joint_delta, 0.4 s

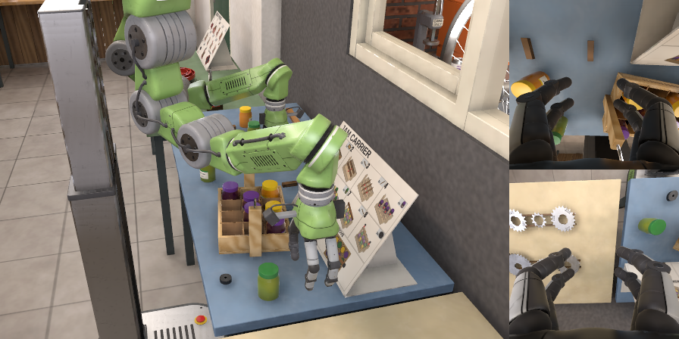R joints 60 -12 82 45 116 153 -34, 296 -569 240, 0 0 -100, 0 100 0, 66, tips 18 -41 147, 18 41 147, -18 41 147, -18 -41 147. L joints -17 -30 65 73 128 138 -125, 412 95 134, 0 -1 -100, 2 -100 1, 66, tips 18 41 146, 18 -41 146, -18 -41 146, -18 40 146. Torso joints 800. Base. Camera 31 -1246 841, 20 85 -48, 97 -23 -1

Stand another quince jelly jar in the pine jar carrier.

R500500500500500500500499t500500500i500500500m500500500r500500500 L656531492469504484471501t500500500i500499501m500500500r500500500 B500500500
